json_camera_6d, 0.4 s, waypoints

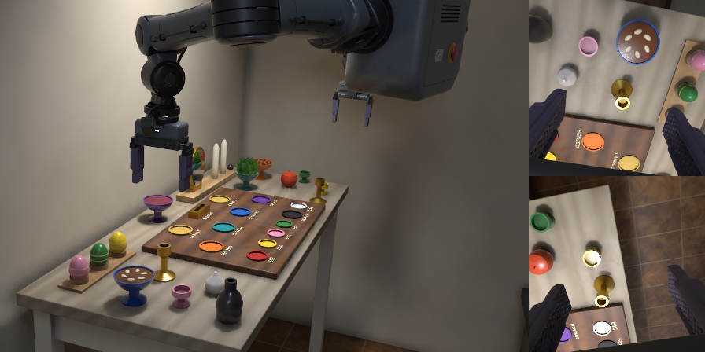R 280 -181 1934, -7 95 30, 95 15 -27, 94. L -209 8 1203, -7 95 29, -95 -16 28, 94. Base. Camera 634, 7 -95 -30
{"right": {"position": [0.280, -0.181, 1.934], "rotation": [0.307, -0.262, 0.915, 0.949, 0.153, -0.275], "gripper": 0.094}, "left": {"position": [-0.209, 0.008, 1.203], "rotation": [-0.313, 0.258, -0.914, -0.947, -0.156, 0.280], "gripper": 0.094}, "base": [0.000, 0.000, 0.000]}

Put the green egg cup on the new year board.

{"right": {"position": [0.279, -0.166, 1.938], "rotation": [0.307, -0.263, 0.915, 0.949, 0.153, -0.275], "gripper": 0.094}, "left": {"position": [-0.210, 0.022, 1.207], "rotation": [-0.313, 0.258, -0.914, -0.947, -0.156, 0.280], "gripper": 0.094}, "base": [0.000, 0.000, 0.000]}
